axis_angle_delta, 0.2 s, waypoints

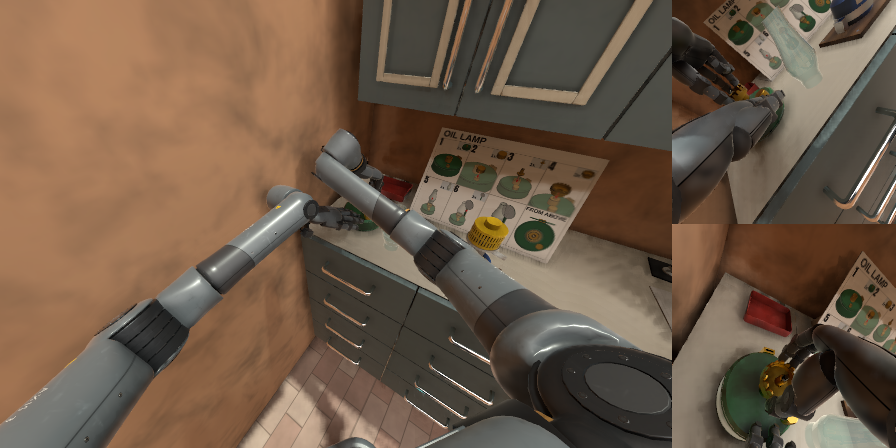R 704 -301 102, 1 -1 -100, 29 -96 1, 53, tips 16 12 124, 27 81 125, 6 82 125, -14 43 57. L 620 -169 25, 4 -12 -99, -27 95 -12, 29, tips 58 -103 74, 34 -145 95, 6 -153 101, -22 -144 97. Base. Head -17 41. Camera 127 -24 530, 72 -22 -66, -30 -96 0

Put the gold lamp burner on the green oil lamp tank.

right position: 0.2 0.0 -0.3; rotation: 0.01 0.04 1.00 12.2; gripper: 5.5; thumb: 0.0 -0.2 0.0; index: 0.0 0.2 0.0; middle: 0.0 0.2 0.0; ring: 0.0 0.0 0.0
left position: -0.1 0.5 -1.5; rotation: 0.89 0.45 -0.03 4.4; gripper: 1.5; thumb: 0.0 0.0 0.0; index: 0.0 0.1 0.1; middle: 0.0 2.5 2.0; ring: 0.0 0.0 0.1
base: 0.0 0.0 0.0
